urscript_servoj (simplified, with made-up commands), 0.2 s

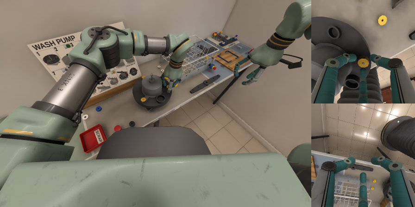R joints 105 70 -93 102 -126 124 66, 440 -431 210, 1 0 -100, -23 97 0, 45, tips 0 -30 147, 26 15 146, -26 15 146. L joints 95 -7 -103 70 -113 101 -25, 498 -98 96, 0 9 -100, 34 -94 -9, 38, tips 0 27 147, 23 -13 147, -23 -13 147. Torso joints 396. Base. Camera 96 -7 556, 53 -2 -85, -4 -100 0
right: servoj([1.8331, 1.2272, -1.6181, 1.7878, -2.1996, 2.1583, 1.1557])
right: rq_move(175)
right: set_thumb([0.000, -0.030, 0.147])
right: set_index([0.026, 0.015, 0.146])
right: set_middle([-0.026, 0.015, 0.146])
left: servoj([1.6551, -0.1257, -1.7981, 1.2260, -1.9773, 1.7600, -0.4353])
left: rq_move(186)
left: set_thumb([0.000, 0.027, 0.147])
left: set_index([0.023, -0.013, 0.147])
left: set_middle([-0.023, -0.013, 0.147])
set_torso([0.396])
set_base([0.000, 0.000, 0.0000])

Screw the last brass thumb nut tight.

right: servoj([1.8328, 1.2276, -1.6182, 1.7868, -2.1993, 2.1576, 1.1543])
left: servoj([1.6554, -0.1253, -1.7970, 1.2263, -1.9762, 1.7597, -0.4363])
left: rq_move(188)
left: set_thumb([0.000, 0.026, 0.147])
left: set_index([0.023, -0.014, 0.147])
set_base([0.000, 0.000, 0.0002])
